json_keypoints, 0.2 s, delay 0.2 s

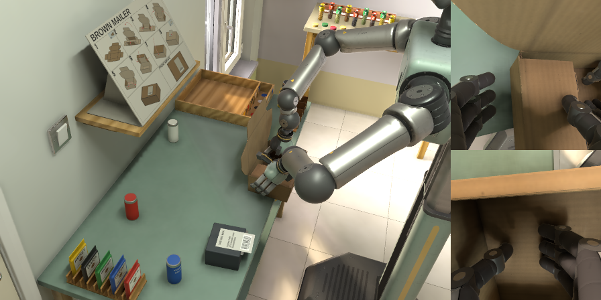R 478 -45 823, 10 0 -99, -99 4 -10, 31, tips 0 -25 145, 23 23 146, 0 24 147, -23 24 147. L 488 111 877, 47 -31 -83, -20 -95 24, 81, tips 0 54 144, 23 -45 146, 0 -45 147, -23 -45 147. Base. Camera 242 1343 2023, 24 -74 -63, -94 -34 4
{"right": {"points": [466.1, -44.5, 942.1, 503.6, -45.8, 825.3, 452.9, -43.7, 820.1], "thumb": [0.0, -25.0, 145.0], "index": [23.0, 23.4, 146.5], "middle": [0.0, 23.7, 146.6], "ring": [-23.0, 23.7, 146.5]}, "left": {"points": [431.4, 147.7, 975.8, 478.1, 62.7, 888.8, 498.1, 159.1, 864.4], "thumb": [0.0, 54.0, 143.9], "index": [23.0, -45.3, 146.4], "middle": [0.0, -45.1, 146.5], "ring": [-23.0, -45.1, 146.5]}, "base": [0.0, 0.0, 0.000]}

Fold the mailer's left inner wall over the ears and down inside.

{"right": {"points": [463.9, -44.7, 929.7, 502.6, -45.7, 813.4, 453.1, -43.4, 807.6], "thumb": [0.0, -25.3, 144.5], "index": [23.0, 30.4, 148.6], "middle": [0.0, 21.8, 148.5], "ring": [-23.0, 32.3, 148.5]}, "left": {"points": [421.4, 124.2, 944.4, 480.0, 66.8, 843.9, 487.8, 165.1, 840.7], "thumb": [0.0, 51.4, 144.8], "index": [23.0, -45.7, 146.4], "middle": [0.0, -45.5, 146.5], "ring": [-23.0, -45.5, 146.5]}}
